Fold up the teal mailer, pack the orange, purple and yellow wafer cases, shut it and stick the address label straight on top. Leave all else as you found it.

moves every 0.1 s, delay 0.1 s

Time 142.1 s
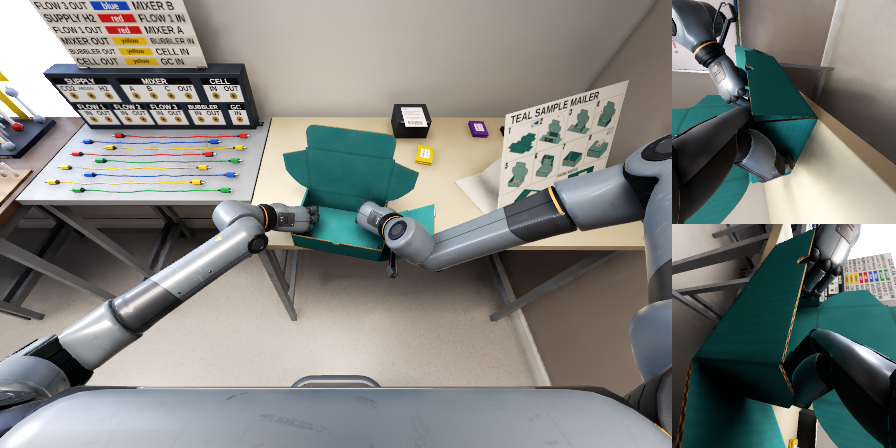C555 R528646356534572561413499550000t518534623i524548624m506548624r487547621e597551301 L476649359508570571401500512006t518463623i525441624m506439624r486438620e399603258 E500555

L498518501
hold
L498518501
L498519501
hold
hold
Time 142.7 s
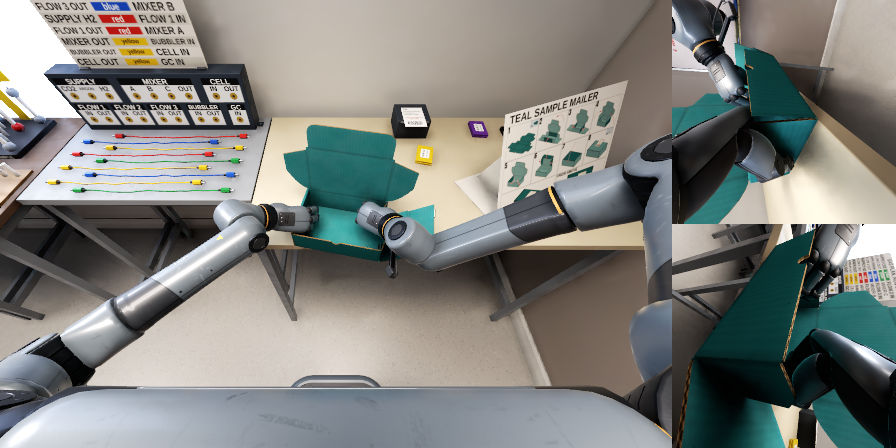C555 R528646357534572561413499550000t518534623i524548624m506548624r487547621e597551301 L476649359507571570401499511005t517463623i525442623m506440624r486438620e399604258 E500555

hold
Rt503517495i499488495m500496498r500499499
Rt499500500i500499500m500499500r500501500
Rt500499500i500501500m500501500
Rt500499499i500505501m500502499r500502500
Rt501499499i500504500m500503499r500503500
Ri501507501m500503500r500503500
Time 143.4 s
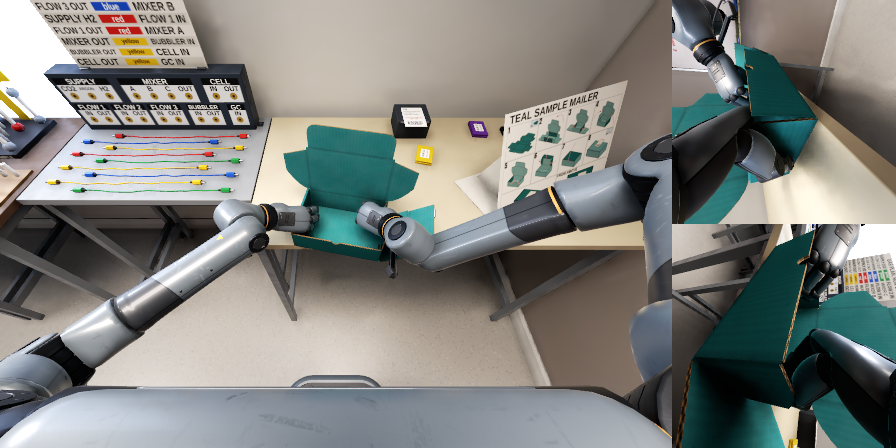C555 R528646357534572561413499550001t517531623i524548624m506549623r487549621e597551301 L476649359507571570401499511005t517463623i525442623m506440624r486438620e399604259 E500555

Ri501508502
hold
Rt500497501i501509500m500507501r499507500
R499501503t499497501i501510501m500509501r499508500
Ri501509500r499508500
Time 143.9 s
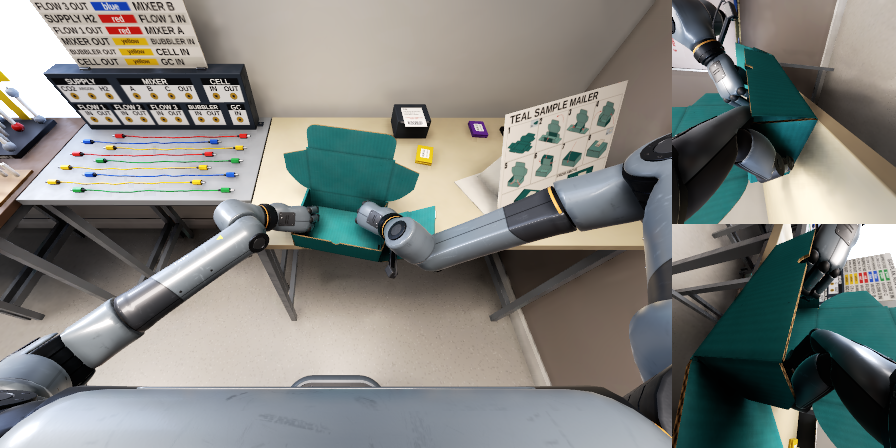C555 R528646357534571561413499550010t518529623i524555626m506555624r487554621e597551301 L476649359508571570401499511005t517463623i525442623m506440624r486438620e399604258 E500555

Ri500504499r500505500
Rt499496500i500504499m500504500r499506500
Rr499507501
R500501503t500493500i500505500m500506500r499509501
Rr499511501
